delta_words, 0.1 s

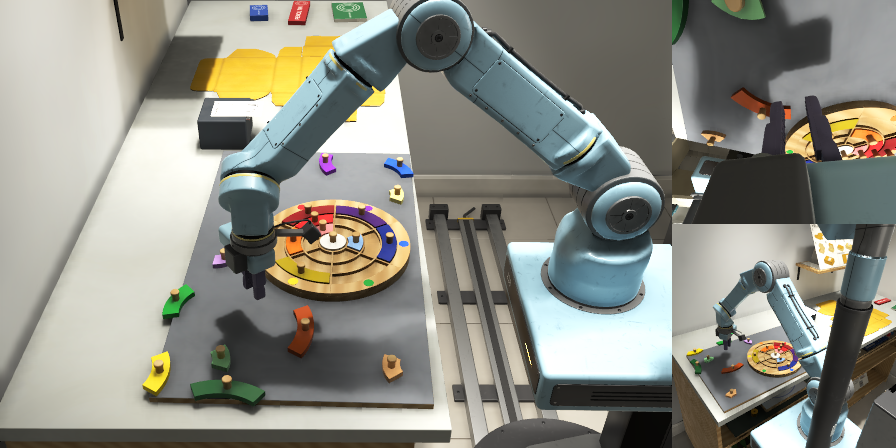R -123 762 882, -1 100 -1, -59 1 81, 21. Base. Camera 859, 0 58 81, 100 0 0

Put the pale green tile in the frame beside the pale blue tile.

R left 27 down 3 near 45 tipaway 1 ccw 2 B500500500
